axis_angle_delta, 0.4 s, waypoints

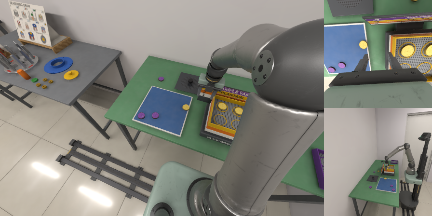R 485 115 176, 4 0 -100, 3 -100 1, 58. Base. Camera -1 176 688, 53 20 -83, 36 -93 0

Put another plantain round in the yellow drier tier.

position: 0.2 7.1 -5.6; rotation: 0.01 0.80 -0.61 3.1
base: 0.0 0.0 0.0
